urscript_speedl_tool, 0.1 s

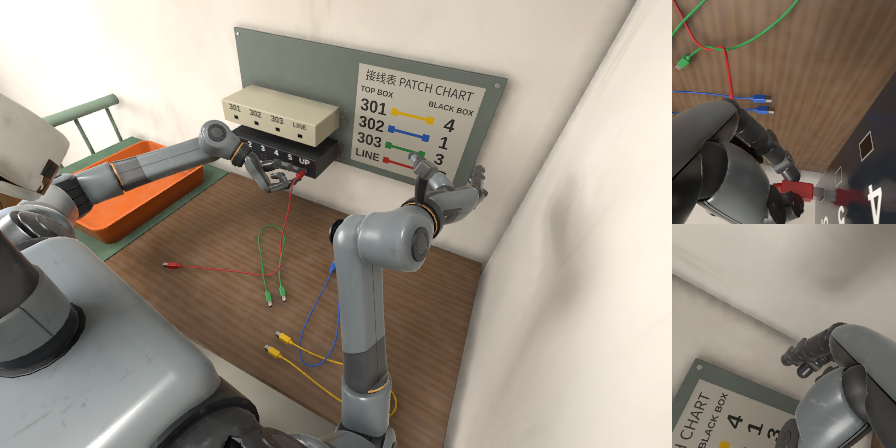R 207 296 475, 5 -2 100, 97 23 -4, 96, tips 17 -13 122, 29 106 123, 6 107 125, -18 107 121. L -85 498 728, 98 2 21, -8 -88 46, 1, tips 16 -33 123, 24 -57 125, 6 -45 64, -14 -42 56. Base. Camera 733, 3 68 73, 100 -5 0

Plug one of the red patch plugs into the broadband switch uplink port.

speedl(in_tool([0.000, 0.000, 0.000, 0.00, 0.00, 0.00]), a=5) # right
rq_move(0) # right
set_thumb([0.000, 0.000, 0.000]) # right
set_index([0.000, 0.000, 0.000]) # right
set_middle([0.000, 0.000, 0.000]) # right
set_ring([0.000, 0.000, 0.000]) # right
speedl(in_tool([0.008, 0.004, 0.006, 0.00, 0.00, 0.00]), a=5) # left
rq_move(255) # left
set_thumb([0.000, 0.000, 0.000]) # left
set_index([0.000, 0.000, 0.000]) # left
set_middle([0.000, 0.000, 0.000]) # left
set_ring([0.000, 0.000, 0.000]) # left
set_base([0.000, 0.000, 0.00])
